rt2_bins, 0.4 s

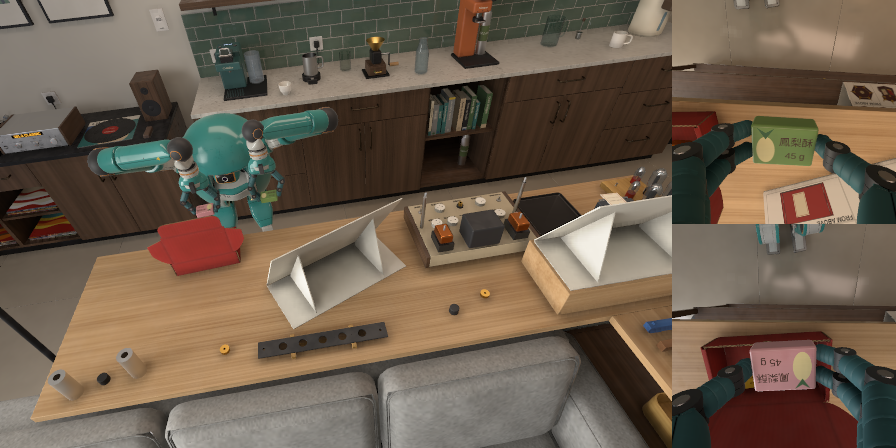R 484 -87 1029, 0 1 -100, 8 100 1, 54, tips 0 -36 145, 12 35 147, -12 35 147. L 480 134 1022, 13 0 -99, 14 99 2, 54, tips 0 35 145, 12 -35 147, -12 -35 146. Base. Camera 1581 103 1854, -71 17 -68, 29 95 -7

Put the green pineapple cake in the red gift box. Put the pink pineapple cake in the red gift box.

0 128 128 128 128 128 128 177 128 128 128 128 128 128 128 128 128 128 128 128 128 128 128 177 128 128 128 128 128 128 128 128 128 126 113 128
